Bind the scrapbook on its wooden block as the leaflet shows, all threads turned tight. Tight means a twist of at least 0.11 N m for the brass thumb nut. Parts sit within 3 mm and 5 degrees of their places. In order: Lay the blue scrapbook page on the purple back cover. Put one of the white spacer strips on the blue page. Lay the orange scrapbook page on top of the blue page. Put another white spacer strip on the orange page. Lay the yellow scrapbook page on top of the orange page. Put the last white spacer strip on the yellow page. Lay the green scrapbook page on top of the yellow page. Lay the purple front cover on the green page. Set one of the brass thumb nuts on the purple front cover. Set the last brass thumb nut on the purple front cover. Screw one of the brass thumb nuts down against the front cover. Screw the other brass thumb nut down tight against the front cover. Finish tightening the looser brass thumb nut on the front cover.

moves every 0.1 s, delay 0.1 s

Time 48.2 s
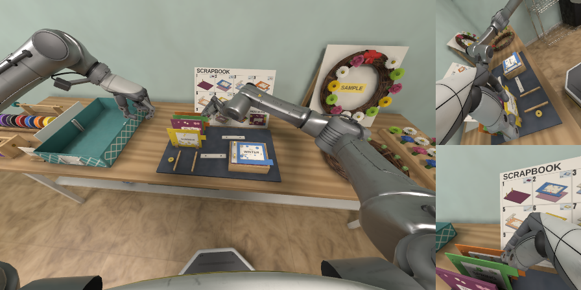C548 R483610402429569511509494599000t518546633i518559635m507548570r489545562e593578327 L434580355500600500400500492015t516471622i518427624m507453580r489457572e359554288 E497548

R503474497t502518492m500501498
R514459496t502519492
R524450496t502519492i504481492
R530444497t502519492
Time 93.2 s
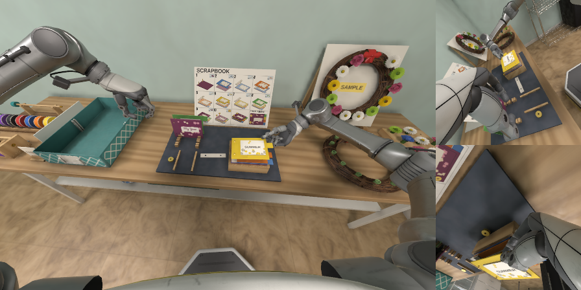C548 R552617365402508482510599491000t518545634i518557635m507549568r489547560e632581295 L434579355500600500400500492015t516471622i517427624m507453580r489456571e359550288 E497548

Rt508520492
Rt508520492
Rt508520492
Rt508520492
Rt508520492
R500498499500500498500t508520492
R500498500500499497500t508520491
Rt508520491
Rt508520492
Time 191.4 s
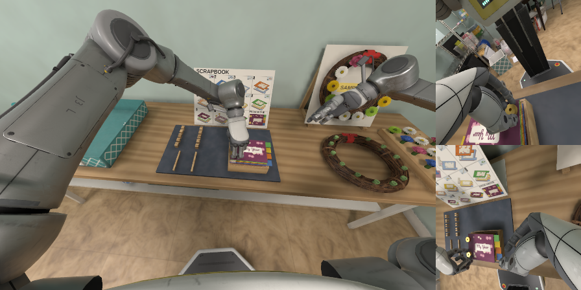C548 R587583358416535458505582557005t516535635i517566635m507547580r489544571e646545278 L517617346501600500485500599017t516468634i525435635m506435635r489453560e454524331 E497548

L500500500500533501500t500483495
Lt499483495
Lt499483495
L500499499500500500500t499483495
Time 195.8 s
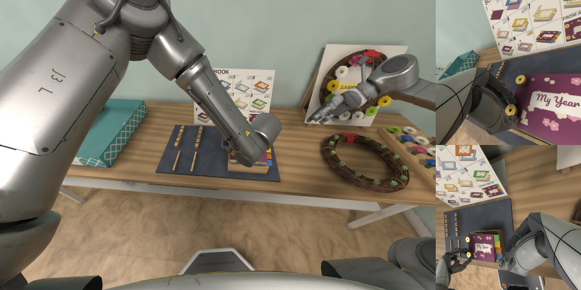C548 R587583358416535458505582557005t516535635i517566635m507547580r489544571e646545278 L517617347499600500555500417019t515469634i526435636m507434636r489457571e466506322 E497548

L499499498500554499500t502477493i498508497m500510496r500500497
L499500498500556499500t502478493m500510496r500500497e450502508
L499500499500556499500t502479493m500511495r500500497
L499499499500556499500t502479493r500500497e447510505
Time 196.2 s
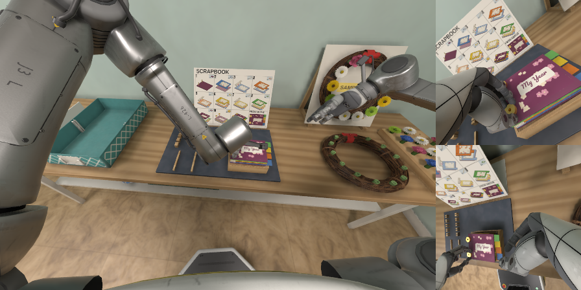C548 R587583358416535458505582557005t516535635i517566635m507547580r489544571e646545278 L517617346500600500480500402017t516467634i525435635m506434636r489456567e450505325 E497548

L499499499500556499500t502479493r500500497
L499500499500555499500t502479493r500499497
L499500500500555499500t501479493r500499497
L498500500499556499500t501479493i499508497
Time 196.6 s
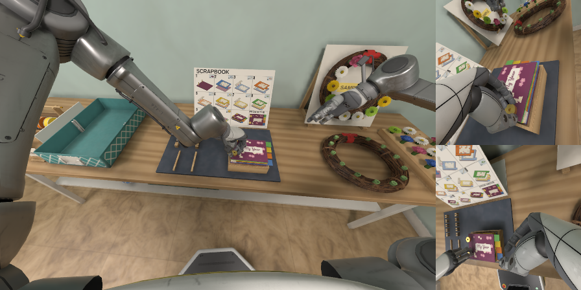C548 R587583358416535458505582557005t516535635i517566635m507547580r489544571e647545278 L518617346500600501415500448016t516467634i525435635m506434635r489456563e430508326 E497548

L499500500499556499500t501479493r500499498
L499500500500556500500t501479493e515516508
L499499501500556500500t501479493m500510496r500499499
L499500501499556500500t501479494r500499499
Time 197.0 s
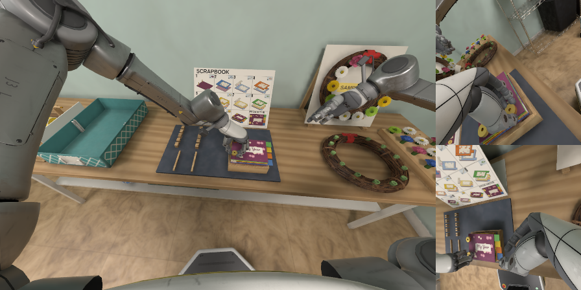C548 R587583358416535458505582557005t516535635i517566635m507547580r489544571e647545278 L517617346500600501404500528016t516467634i526435635m506434635r489455561e430512328 E497548

L499500501499555500500t501480494
L499500500500555501500t501480494e549520505
L500500500500555501500t501480493i498509497
L500500500500556501500t501480494e548527501
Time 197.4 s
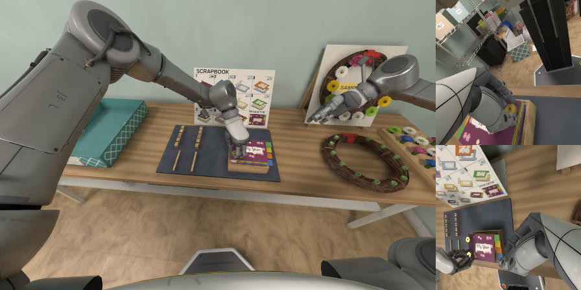C548 R587583358416535458505582557005t516535635i517566635m507547580r489544571e647545278 L517617346501600501455500589016t516466634i526435635m507434635r489454560e445520330 E497548

L500500500500556501500t500481493e541532500
L500500500500552501500t500481494m500512495
L500500500500532501500t500481494
L500500499500512501500t500481494m500511496
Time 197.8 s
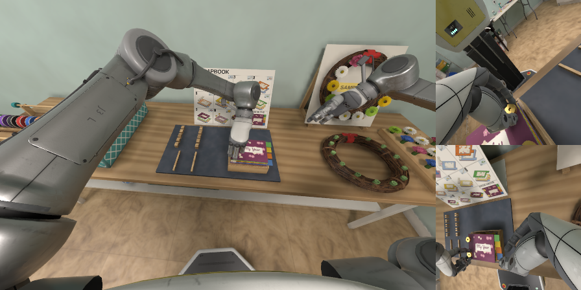C548 R587583358416535458505582557005t516535635i517566635m507547580r489544571e646545278 L517617346501600500529500596016t516466634i526434635m507433636r489454560e462529330 E497548

Lt500481494m499511496
Lt500481494
L499499499t500485496i499507498m499508497
L499496499500497501500t500495499i500502499m500503499
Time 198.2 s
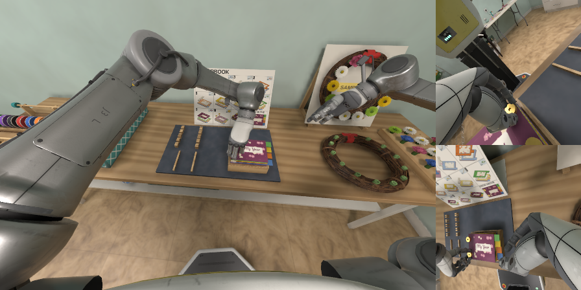C548 R587583358416535458505582557005t516535635i517566635m507547580r489544571e646545278 L517617346500600500534500594016t516466634i526435635m507433636r489454560e464530330 E497548

L499492499500493500500t500501500i500499500m501500500
L499489499500484500500m501499500
L499489498500474500500i500499500
L498491498501462500500t500501500i500498500m500498500r500500501
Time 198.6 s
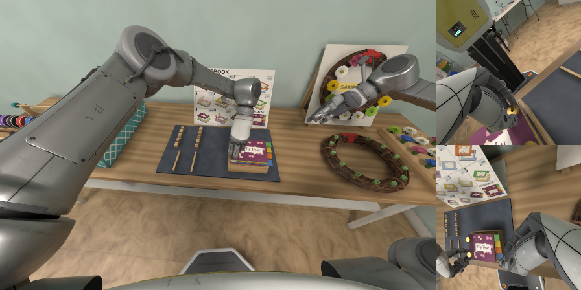C548 R587583358416535458505582557005t516535635i517566635m507547580r489544571e646545278 L517614346500600500517500599019t516468634i526434635m507432636r489454560e461528330 E497548

L498492499501452499500t499505500i500494500m500494500r500502505e459489504
L499495502500447499500t499506500i500493500m500493499r500503507e455488501
L500497505500446499500i500494500r500503507e455490499
L500499509500446498500r500501506e459490497
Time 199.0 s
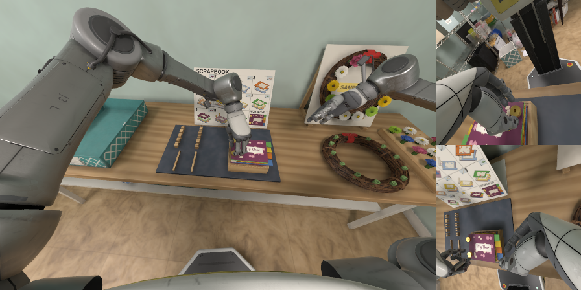C548 R587583358416535458505582557005t516535635i517566635m507547580r489544571e646545278 L517611347499600501449499586030t515472634i526427635m507426635r489456566e445523331 E497548

L501499513500446498500
L501499517500446499500m499500500
L502498519501446499500r500500501
L502499520501446499500
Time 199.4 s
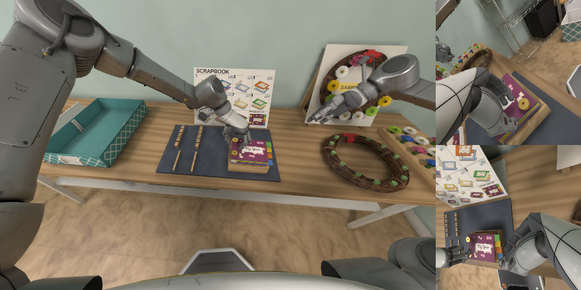C548 R587583358416535458505582557005t516535635i517566635m507547580r489544571e647545278 L518611354499600499403499524032t515473634i526425635m507425635r489457570e431516329 E497548

L502499519501446499500
L502499517501446499500
L502499513501446500500
L501499508501446500500
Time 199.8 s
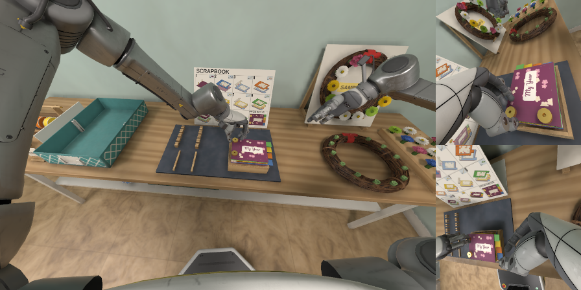C548 R587583358416535458505582557005t516535635i517566635m507547580r489544571e647545278 L520611362501600498415500447033t515474634i526425635m506425635r489457571e434505325 E497548

L500499505502446501500e558476484
L499502502502446501500e549493491
L497506500502446502500e537510500
L497509498501446502500e538518502
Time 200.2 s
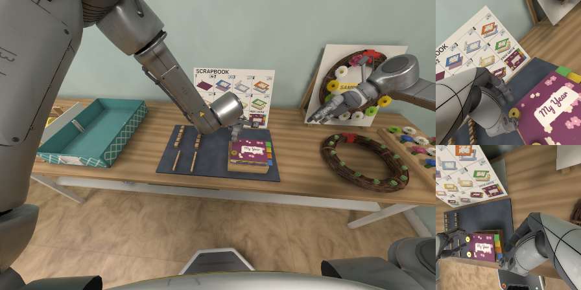C548 R587583358416535458505582557005t516535635i517566635m507547580r489544571e646545278 L520612365502600499479500402033t515474634i526425635m506425635r489457571e454496320 E497548

L498509498501446502500e531531509
L500507497501446501500e519544516
L499507496500450501500e520541512
L499505497499468502500e519525504
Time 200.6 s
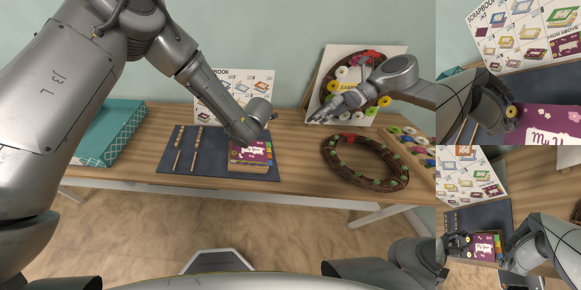C548 R587583358416535458505582557005t516535635i517566635m507547580r489544571e646545278 L519615364502600500555500417033t515474634i526425635m506425635r489457571e464507323 E497548

L500501497500488502500
hold
L499499498
Lt500498500m500501500
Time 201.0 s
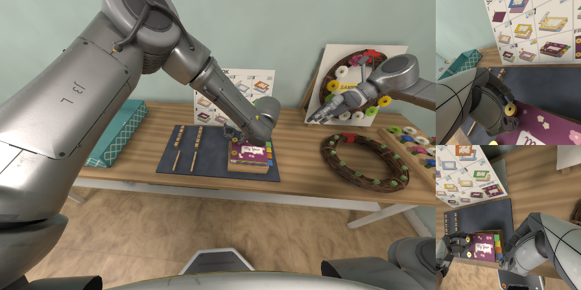C548 R587583358416535458505582557005t516535635i517566635m507547580r489544571e646545278 L519616364500600500570500429033t515474634i526425635m506425635r489457571e468513324 E497548

Lt501495500i500504500m500504500
L499500499
L499500499500501499500t501496500i500504500m500504500
Lt501496500i500504500m500504500
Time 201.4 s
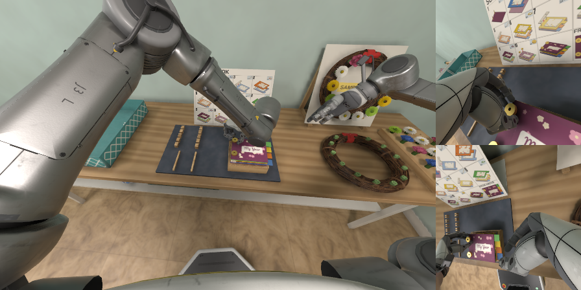C548 R587583358416535458505582557005t516535635i517566635m507547580r489544571e646545278 L519617364500600500570501428025t515469634i526429635m506429635r489457571e468513324 E497548

L499499499500501500500t500499500i500504500m500504500
L499499499500503500500t500501500i500504500m500504500
L499499499500508500500i500504500m500504500
L499499499500516500500t500501500i499504500m500499500
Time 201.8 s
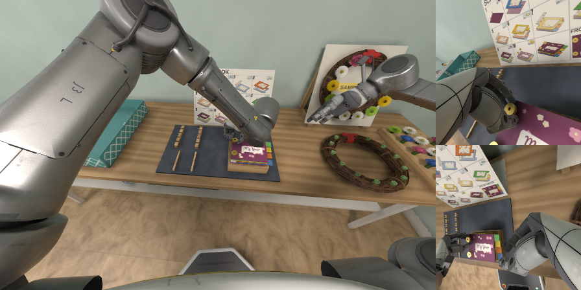C548 R587583358416535458505582557005t516535635i517566635m507547580r489544571e646545278 L519617364500600500567500426021t515469634i526433635m506432635r489457571e468513324 E497548

L499499499500532500500t500494499i499501500m500501499
L499499499500547500500t501486497i499504499m500505498r500499498e464492505
L498499498500554499500t502480494i499507497m500509497r500500497
L497499498500555499500t502480494i499508497m500509497r500500497e450500506
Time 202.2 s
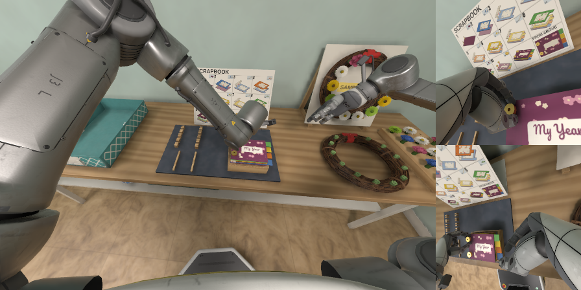C548 R587583358416535458505582557005t516535635i517566635m507547580r489544571e646545278 L520616364499600500519500402018t516467634i526434635m506433635r489456570e458510325 E497548

L497499499500555499500t501482494m500509496r500500497
L498499499499555499500t501482494r500500497e453508504
L498499499499556499500t501482494r500500497
L498499499500556499500t501482494r500499497
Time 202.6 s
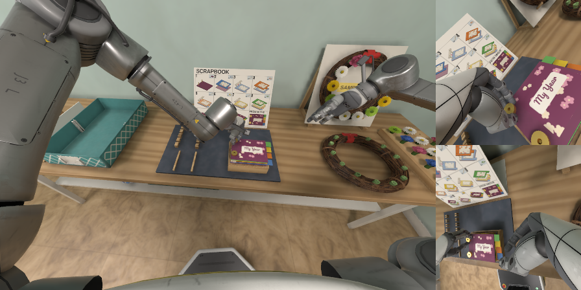C548 R587583358416535458505582557005t516535635i517566635m507547580r489544571e647545278 L520617364499600500442499419017t516466634i526435635m507433635r489457566e438511327 E497548

L498499499500556499500t501482494r500499497
L498499500499555499500t501483494r500499497
L499499500499555499500t501483494e524508504
L499499500499555499500t501482494r500499498
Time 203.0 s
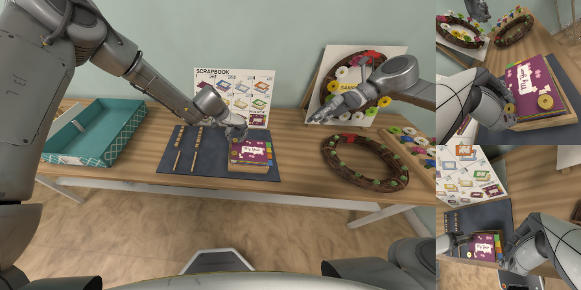C548 R587583358416535458505582557005t516535635i517566635m507547580r489544571e647545278 L519617364500600501401500487017t516467634i526435635m507433635r489456562e435511327 E497548

L499499500499556500500t501482494e524536511
L499499500499555500500t501482494r500498499e524549513
L499499500500555501500t501481495e531555511
L499499500500555501500t501482495e543554506
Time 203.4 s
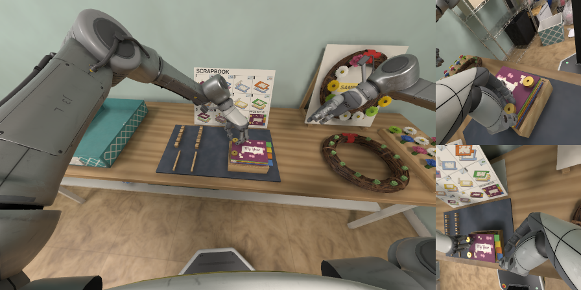C548 R587583358416535458506582557005t516535635i517566635m507547580r489544571e647545278 L519617363501600501424500565017t516467634i526435635m507433635r489454560e444523331 E497548

L500499500500555501500t500482494e551551499
L500500499500555501500t500483494
L500500499500555501500t500483494m499510496
L500499498500552502500t500483495
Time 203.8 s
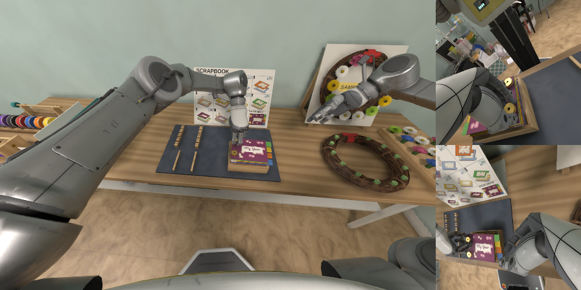C548 R587583358416535458505582557005t516535635i517566635m507547580r489544571e646545278 L519616364501600500495500600016t516466634i526435635m507433635r489453560e462541331 E497548

L500499498500532502500t500483495e535523488
L500499498500512501500t500483494m500510496
Lt500483494
L499499497t499486496i499506498m500509497
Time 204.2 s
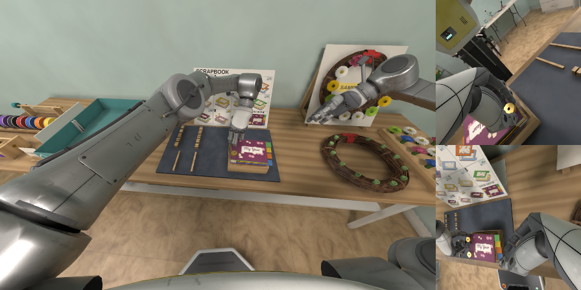C548 R587583358416535458505582557005t516535635i517566635m507547580r489544571e646545278 L519617364500600500534500594016t516466634i526434635m506433635r489453560e475548327 E497548

Lt499490497i499505498m500507497
Lt499489497
Lt499492498i499504499m500505498
L499498498500499500500t500497500i500501500m500502500
L500497499500496500500t500501500i500500501m500500501
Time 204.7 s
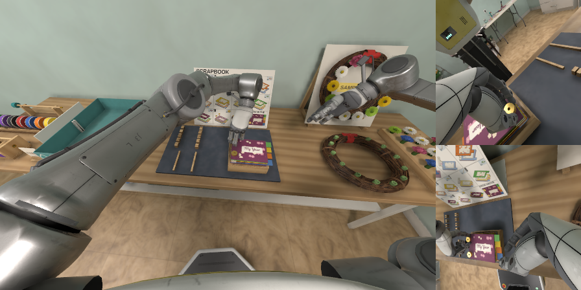C548 R587583358416535458505582557005t516535635i517566635m507547580r489544571e646545278 L519617364500600500534500594017t516466634i526434635m506432635r489453560e476548327 E497548

L499496498500490500500i500500499m500499500
L499494498500481499500i500500499
L498494498501466499500t500501500m500500499
L497494498501452500500t500503500i499499500m500498499
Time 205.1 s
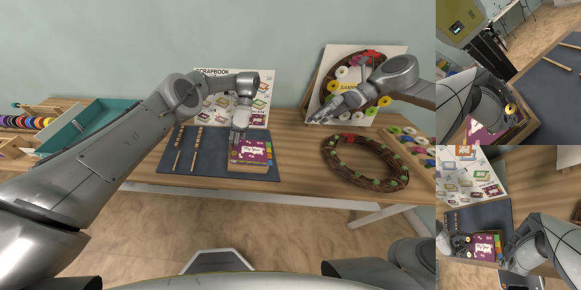C548 R587583358416535458505582557005t516535635i517566635m507547580r489544571e646545278 L519616364500600500519500598021t516467634i527431635m506430636r489453560e472547328 E497548

L497493498500446499500i499499500e442480512
L498494498500445498500m500498500
L499496497500445498500i500498500r500501503
L499497497500444498500i500498500r500502506
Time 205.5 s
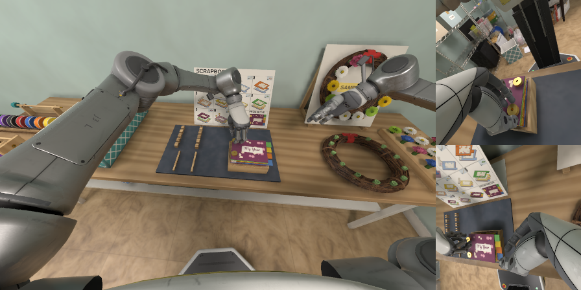C548 R587583358416535458505582557005t516535635i517566635m507547580r489544571e646545277 L519614364499600501447499585025t515470634i526430635m506429635r489453560e449538333 E497548

L499498498500445498500t500501500m501499500r500503507
L499498499500445498500r500502507
L499499498500445499500i500499500
L500499498500445499500r500500503
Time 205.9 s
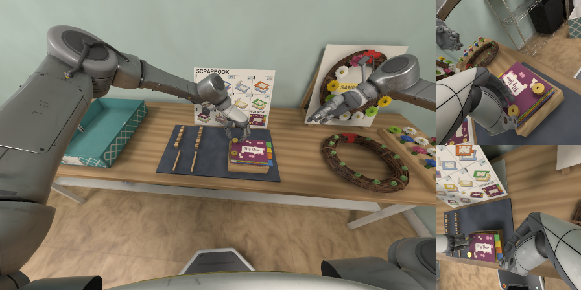C548 R587583358416535458505582557005t516535635i517566635m507547580r489544571e647545278 L520613364499600500402499519027t515471634i526428635m507428635r489456568e429527331 E497548

L500498498501445499500
L500498498501445499500r500500501
L500498499501444500500e570449475
L499498500501444501500e570465475
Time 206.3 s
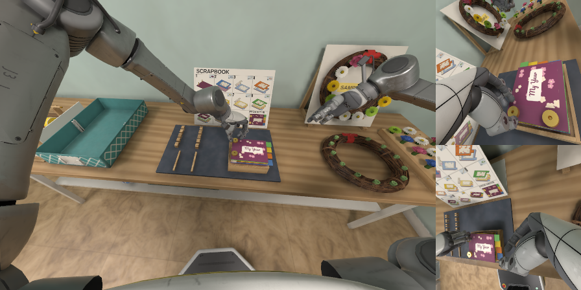C548 R587583358416535458505582557005t516535635i517566635m507547580r489544571e647545278 L520613363501600499419500442028t515471634i526428635m507427635r489456571e440503324 E497548

L495500501502445502500e562481478
L495501501502445502500e551496486
L496504500501444502500e536513498
L497507499501445502500e520531512
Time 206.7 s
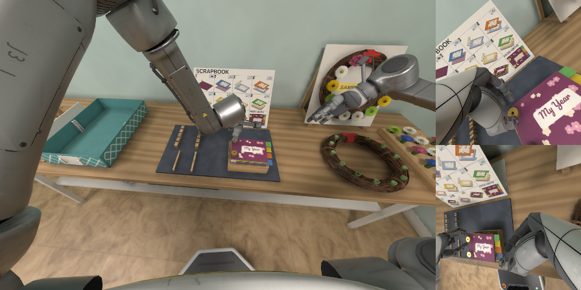C548 R587583358416535458505582557005t516535635i517566635m507547580r489544571e646545278 L520613365502600500487500401028t515471634i526427635m507427635r489457571e463493316 E497548

L498509497500445502500e509548522
L498507496500449502500e512546518
L498505496500468502500
L499501497500488501500
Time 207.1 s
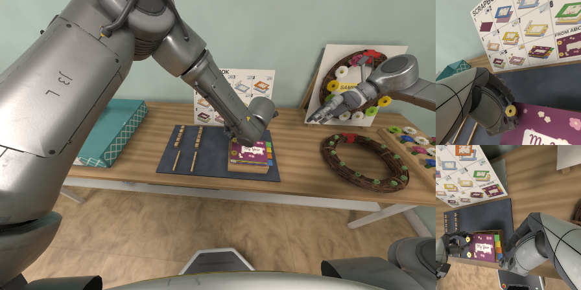C548 R587583358416535458505582557005t516535635i517566635m507547580r489544571e646545278 L519616364501600500562499421028t515471634i526427635m507427635r489457571e468508322 E497548

hold
hold
hold
hold
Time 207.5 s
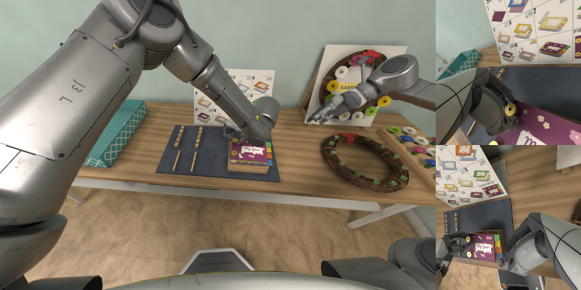C548 R587583358416535458505582557005t516535635i517566635m507547580r489544571e646545278 L519616364500600500570500429028t515471634i526427635m507427635r489457571e470511323 E497548

hold
L499499500
hold
L499499499
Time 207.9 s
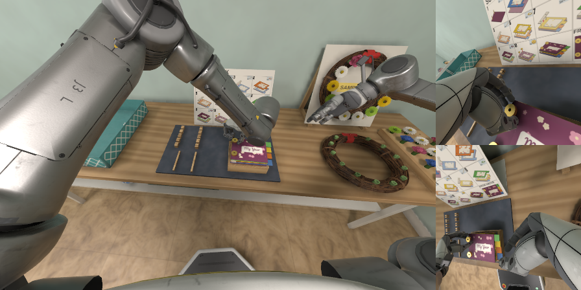C548 R587583358416535458505582557005t516535635i517566635m507547580r489544571e646545278 L519617364500600500570500428028t515471634i526427635m507427635r489457571e470511322 E497548

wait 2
Lt500498500i500503500m500503500
Lt501496500i500504500m500504500
L499500498500501500500i500504500m500504500
L499500499500503500500t500501500i500504500m500505500
L499499499500509500500i500504500m500505500
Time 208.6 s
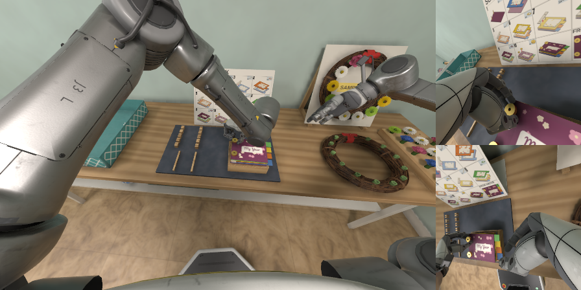C548 R587583358416535458505582557005t516535635i517566635m507547580r489544571e646545278 L519617364500600500569500428022t515469634i526432635m507431635r489457571e470511323 E497548

L499499499500516500500i500504500m500499500
L499499499500532500500i500505500e470503509
L499499499500547499500t500499500i499500500m500501500
L498500498500554499500t501492499i499503499m500506499r500500499
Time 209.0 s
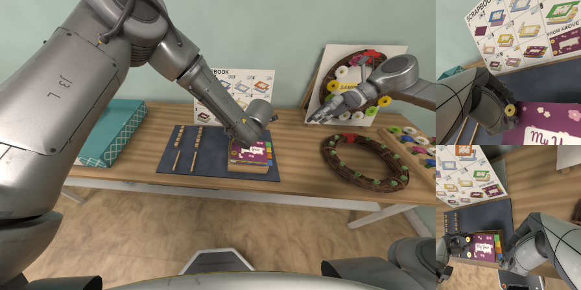C548 R587583358416535458505582557005t516535635i517566635m507547580r489544571e646545278 L519616365499600500539500408022t515471634i526436636m507431635r489457571e463510324 E497548

L498500497500555499500t501484496i498506497m499510497r500500497
L498500497500555499500t502480494i498510496m499510496e449507506
L498499498500556499500t501482495r500500497
L498499499499556499500t501482495i499510497m500510496r500500497
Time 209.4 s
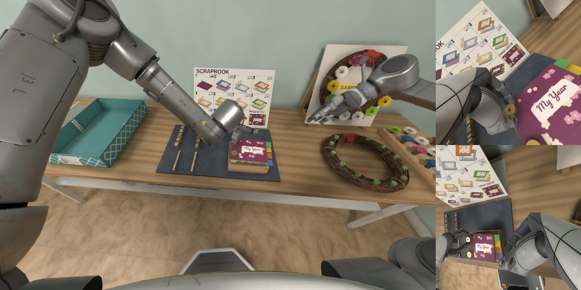C548 R587583358416535458505582557005t516535635i517566635m507547580r489544571e646545278 L520617364499600501460500408017t516468634i525436635m506435635r489456568e442510327 E497548

L498500499499555499500t501482495r500500497
L498499500500555499500t501482494r500500497
L498499500499556499500t501482494r500499497e513501501
L498499500499556499500t501482494r500499497
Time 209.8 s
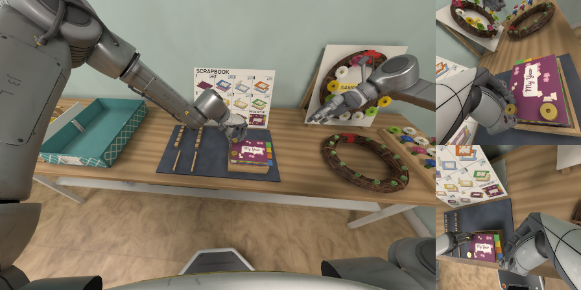C548 R587583358416535458505582557005t516535635i517566635m507547580r489544571e647545278 L520617364500600501405500467017t515468634i526436635m507435635r489456565e433511327 E497548

L497500499499555500500t501481495r500499497
L499499499499555500500t501481495e526534511
L499499500499556500500t501482495r500499498e526548512
L498500501499555501500t501481494e534552509
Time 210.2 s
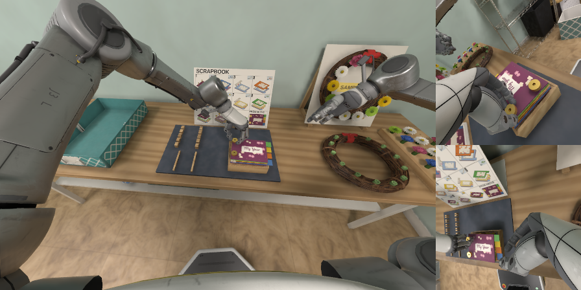C548 R587583358416535458505582557005t516535635i517566635m507547580r489544571e646545278 L519617364500600501412500548017t515468634i526436635m507435635r489455561e442518330 E497548

L498500500500555501500t500482494r499498499e543552505
L499500500500555501500t500482494e551551499
L499500501500555501500t500482494
L499500500500555501500t500483494m499511495
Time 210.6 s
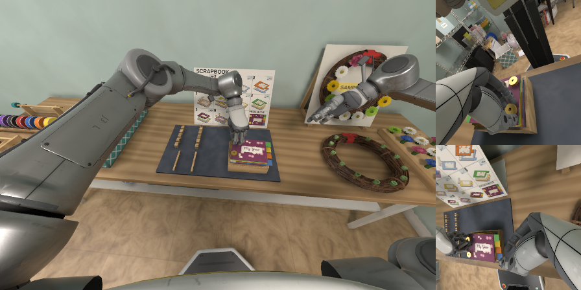C548 R587583358416535458505582557005t516535635i517566635m507547580r489544571e646545278 L519617364501600500475500597016t516467634i526436635m507434635r489453560e457538332 E497548

L500500500500551501500t500483495
L500499499500532501500t500483495e534523489
L500499499501512501500t500484495
Lt500483495
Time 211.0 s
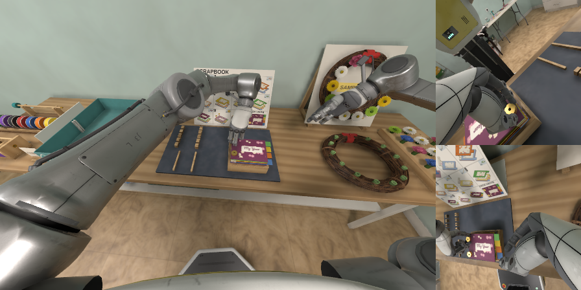C548 R587583358416535458505582557005t516535635i517566635m507547580r489544571e646545278 L519617364500600499533501594016t516467634i526435635m506434635r488453560e475547328 E497548

Lt500483495
Lt499487496i498508497m500509496
L499499500500499500500t500496499i499503499m500503499
L499498500500497500500t500501500i500499500m500499500
